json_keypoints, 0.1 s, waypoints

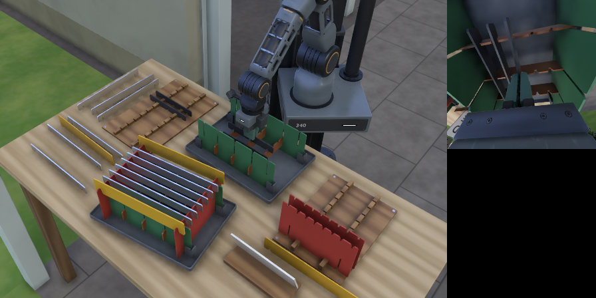R 343 -240 904, 0 0 -100, -75 66 0, 3. Base. Camera 1446 -340 1952, -70 1 -71, 1 100 0
{"arm": {"points": [342.8, -239.1, 1024.3, 351.0, -247.1, 904.4, 334.0, -232.2, 904.3]}, "base": [0.0, 0.0, 0.000]}

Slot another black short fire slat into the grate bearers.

{"arm": {"points": [342.2, -239.9, 1007.7, 349.8, -245.8, 887.7, 334.7, -232.7, 887.8]}, "base": [0.6, 0.0, -0.001]}
